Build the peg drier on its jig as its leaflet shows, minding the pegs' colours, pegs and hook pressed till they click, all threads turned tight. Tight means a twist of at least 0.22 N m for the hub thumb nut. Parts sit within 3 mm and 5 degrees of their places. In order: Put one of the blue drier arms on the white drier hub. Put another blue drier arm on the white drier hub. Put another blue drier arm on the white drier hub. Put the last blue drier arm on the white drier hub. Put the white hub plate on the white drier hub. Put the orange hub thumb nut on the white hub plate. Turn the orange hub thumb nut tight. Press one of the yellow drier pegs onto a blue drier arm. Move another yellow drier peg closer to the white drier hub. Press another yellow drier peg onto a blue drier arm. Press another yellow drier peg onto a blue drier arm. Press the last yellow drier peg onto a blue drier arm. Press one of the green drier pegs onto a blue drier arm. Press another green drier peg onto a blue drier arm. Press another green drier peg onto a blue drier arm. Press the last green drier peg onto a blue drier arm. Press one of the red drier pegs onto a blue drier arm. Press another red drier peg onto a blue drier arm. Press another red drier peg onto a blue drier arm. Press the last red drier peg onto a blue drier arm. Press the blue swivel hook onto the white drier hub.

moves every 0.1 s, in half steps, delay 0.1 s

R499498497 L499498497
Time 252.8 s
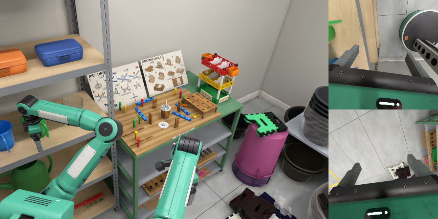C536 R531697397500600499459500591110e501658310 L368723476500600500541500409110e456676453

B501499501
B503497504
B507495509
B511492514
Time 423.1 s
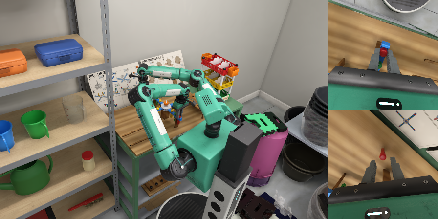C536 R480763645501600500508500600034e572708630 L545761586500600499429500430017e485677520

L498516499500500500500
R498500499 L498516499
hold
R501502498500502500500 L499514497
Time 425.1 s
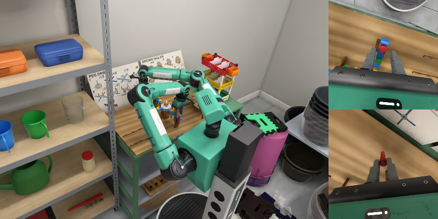C536 R482762645500600500525500597017e575707631 L543755586500600499424499436034e483676518

R537406499501544498500 L442488506500554500500
R536412497498548499500 L429494507500568500500
R535426498498548499500 L422498507501572503500
R537444499498546499500e526468495 L422498507501572503500
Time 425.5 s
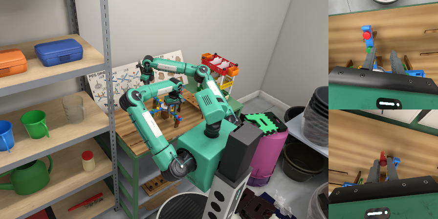C536 R489746646500600500553500585017e580700630 L531754588500600499404500471034e474682516

R543464499500552500500e532472500 L424496507501574503500
R546480498500558500500e539478504 L422496507501574503500
R543494499500554500500 L423498505499574502500
R532504500500544500500 L422498507499574502500
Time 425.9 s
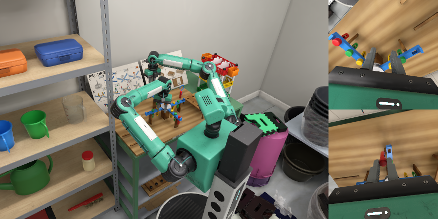C536 R498739646500600500582500557017e589693630 L514753589500600500403500525034e463691512

R520520499501528498500 L424498507500574500500e468534483
R511526498499514497500 L424496507502572501500
R505518498 L425496505501572503500
L427498506501570503500
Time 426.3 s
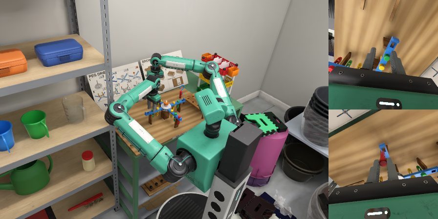C536 R502743646501600499591500541017e594693632 L497753592501600500431501572034e455699508

R501498496502500501500 L442498506499556502500
L461498502499538502500
L481496499501520503500
R501498498 L494498498
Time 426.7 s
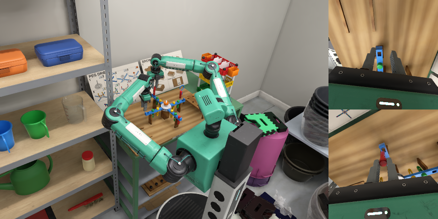C536 R502744646500600500591500541017e594693632 L486753593500600499461501592034e451704507

hold
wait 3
L503498499
hold
hold
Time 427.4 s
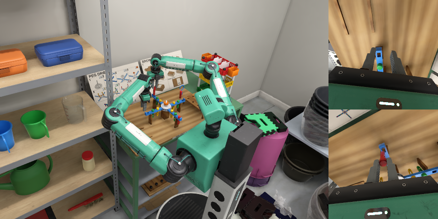C536 R501744646500600500591500541017e594693632 L486753593500600500462500593034e451704506

hold
R504502500500504500500
R506508502500506500500
R504514501
R503516499
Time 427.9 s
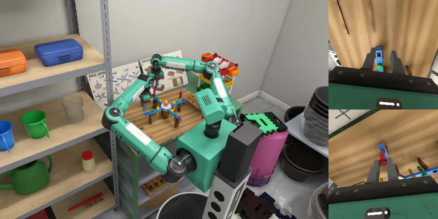C536 R502745647500600500592500539017e595693632 L486753593500600500462500593034e451704506

R501518498
R499516497
R499510497
hold
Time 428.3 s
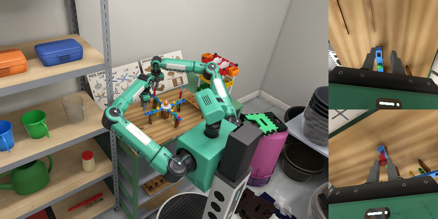C536 R502749647501600500592500539017e595695633 L486753593500600500462500593034e451704506

hold
hold
R501520496
R501542496
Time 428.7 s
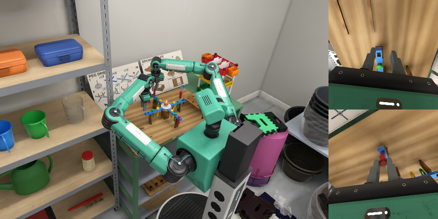C536 R502750647500600500592500539017e595695633 L486753593500600500462500593034e451704506

R501548498
R501542498
R501532498
R503524497
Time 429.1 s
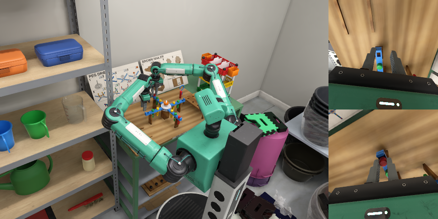C536 R502760647501600500592500539017e595699635 L486753593500600500462500593034e451704506

R503518497
R503516497498500499500
hold
hold
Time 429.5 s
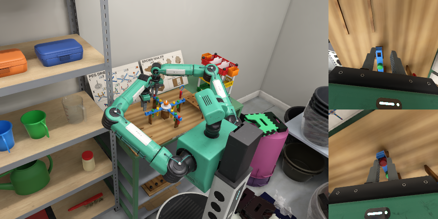C536 R502760647499600500592501539017e595700636 L486753593500600500462500593034e451704506

R503506497
R503500499499500497511
R503498499
hold
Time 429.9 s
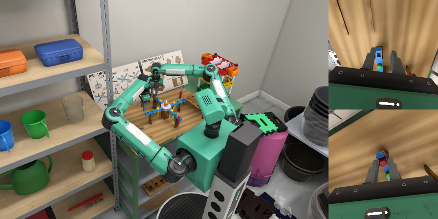C536 R502761647500600500592500539029e595700636 L486753593500600500462500593034e451704506

R501494496
R501492496500500500506 L498498499
R503478499 L479502509499500504500
R506464502 L455508521496500511500
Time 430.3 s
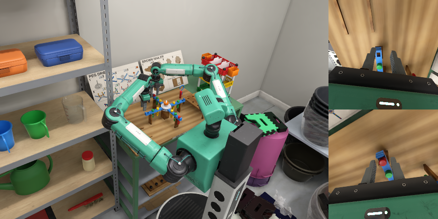C536 R502760647501600499592500539034e595700636 L485753594499600500462500593034e451704506

R516468508e510486495 L431514535494500517500
R532482517 L414516546492500521500
R554496532500498500500 L405516551491500524500
R571508544500496500500 L403516552490500526500
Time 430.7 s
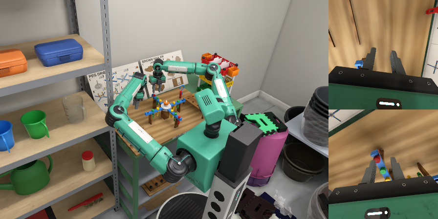C536 R509755651500600500592500539034e602698636 L467757604485599493462501593034e457706516

R581512551 L403516552490500526500
R584512549500498500500 L403516551491500524500
R584512549500496500500 L402516548493500525500
R583512551e564516507 L407514546493500525500
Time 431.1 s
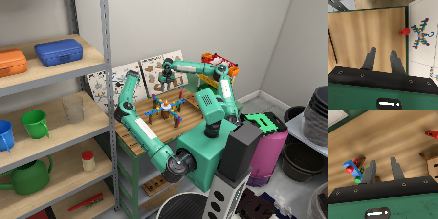C536 R525758661500600499591500541034e614701639 L448760614471595486462502593034e464709526

R583512551500498500500 L425510538494500521500
R584512549500496500500 L448504525496502516500
R582512549 L472500511498502510500
R577510545503498499500
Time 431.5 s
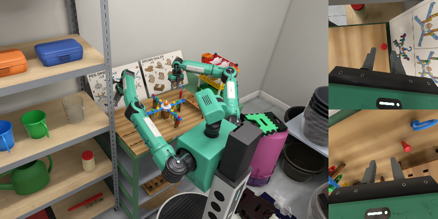C536 R543761673499600499590501544034e629705640 L435763622459590482462501593034e477717539

R561508536503498499500
R542504525
R521500512
hold
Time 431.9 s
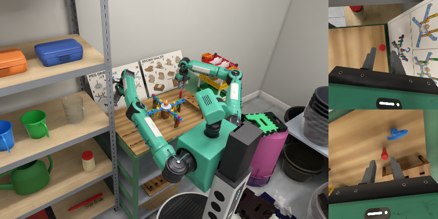C536 R554763680500600500589501545034e639709640 L434763622458589482462501593034e478718540

R500498496
hold
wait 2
R499496497 L502498494
L501498492
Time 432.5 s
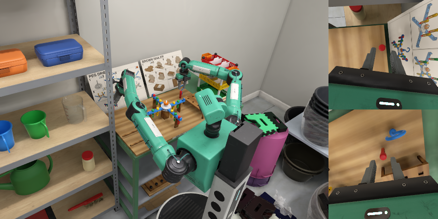C536 R555763680500600500589500545034e640709640 L434763623458589483463501593034e478718540

hold
hold
hold
R498516499500498500500e490500503
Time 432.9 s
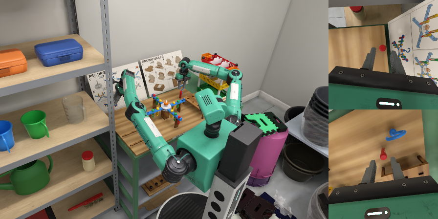C536 R554763680500600500589500545034e640709640 L434763622458589483463501593034e477717540

R498532499
R500532500
R500524500
R501514498
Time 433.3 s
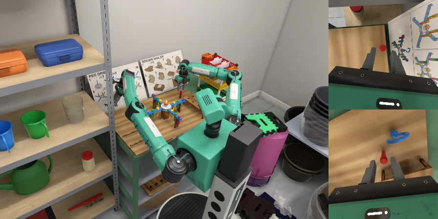C536 R554768681500600500589500546034e639710641 L434763622458589483463501593034e477717540

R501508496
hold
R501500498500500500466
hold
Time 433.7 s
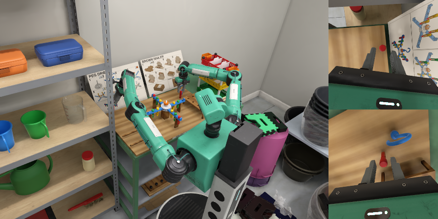C536 R554771681500600499589500545034e639712641 L434763622458589483463501593034e477717540

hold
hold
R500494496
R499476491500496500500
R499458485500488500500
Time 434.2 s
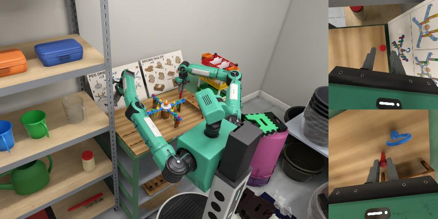C536 R554771681500600499589500545017e639712641 L434763622458589483463501593034e477717540

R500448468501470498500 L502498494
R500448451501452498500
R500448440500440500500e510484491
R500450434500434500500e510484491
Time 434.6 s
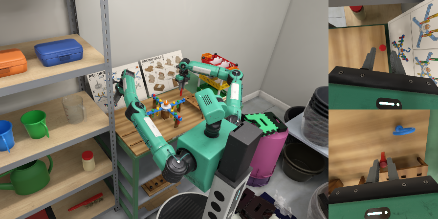C536 R554761675501600500577500564018e641709640 L434763622458589483463501593034e477717540

R499450429500430500500e509488493
R499452429500430500500e506490496
R498454428500430500500e501490496
R498454428500428500500e500488496
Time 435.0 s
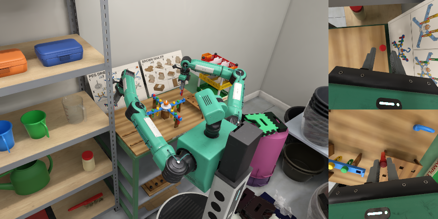C536 R554751661500600500536500593017e644706638 L434763622458589483463501593034e477718540

R499458429501428498500
R499462431499432497500
R499474435498438499500
R497488445500446500500
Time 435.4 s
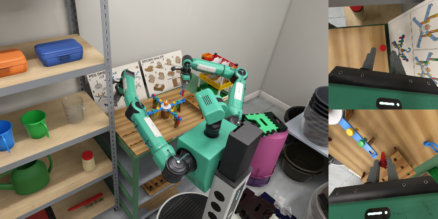C536 R554742646501600500483500599017e645704637 L434763622458589483463501593034e477718540

R500506461500464500500
R500518477500480500500
R500514489500490500500
hold
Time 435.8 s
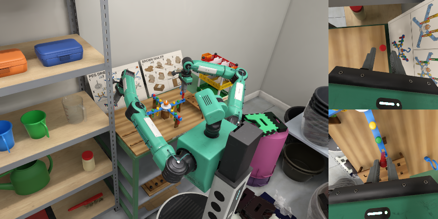C536 R553743637500600500455500589017e645705637 L434763622458589483463501593034e477718540

hold
hold
R502502501e498498499
R502508501
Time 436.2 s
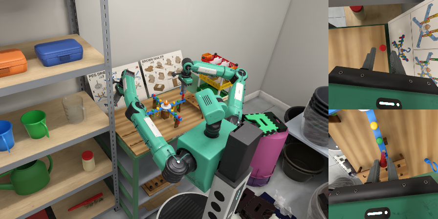C536 R553744637500600500454500589017e645705637 L434763622458589483463501593034e477718540

R503514499
R501518498
R501518498
R499516497
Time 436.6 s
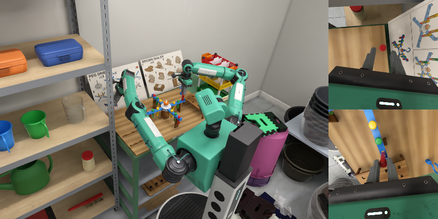C536 R554747638500600500454500589017e646706638 L434763622458589483463501593034e477718540

R500508496
R501502496
R501498498
R499498497500498500500
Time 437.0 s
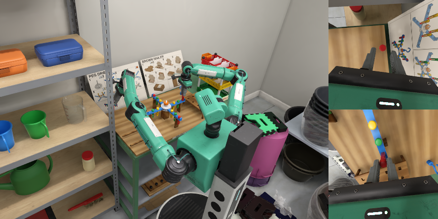C536 R554749638500600500454500589017e646707638 L434763622458589483463501593034e477718540

hold
R501498498500500500500
R501500498
R501520496
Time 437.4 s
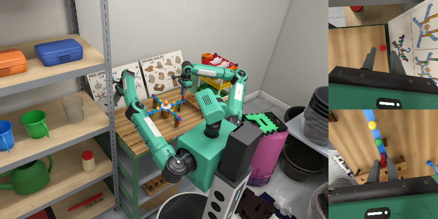C536 R554749638500600500453500588017e646707638 L434763622458589483463501593034e477718540

R500540496
R499546497e500512504
R499540497
R500532496
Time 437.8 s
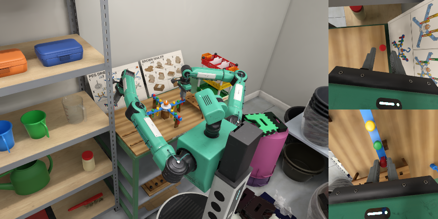C536 R554759638500600500453500589017e647710639 L434763622458589483463501593034e477718540

R500526496
R499516497
hold
hold
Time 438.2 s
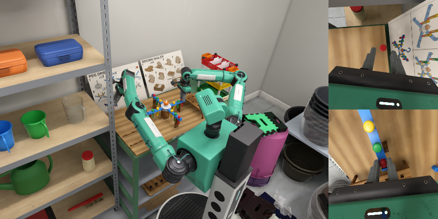C536 R554760638500600501454500589017e646711639 L434763622458589483463500593034e477718540

hold
R501506498
R501498498500500500511
hold
R501496498
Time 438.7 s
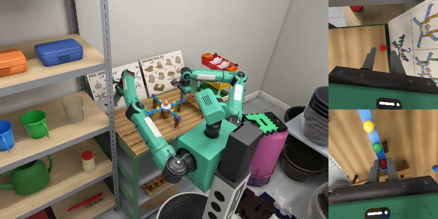C536 R553761638501600500454500589017e646711639 L434763622458589483463501593034e478718540

hold
R501492496500500500510
R501478498 L500498494500508500500
R500462506 L500500494500516500500
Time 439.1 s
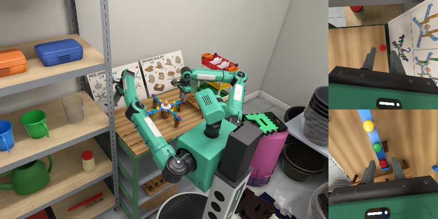C536 R554760638501600500454500589038e647711639 L434763622458589483463501593034e477718540

R502466522500498500500 L500498494502526501500
R503482542500496500500 L502498494502532501500
R505496571500494500500e497502501 L502498494500528500500
R507506593500492500500 L504500495501518498500
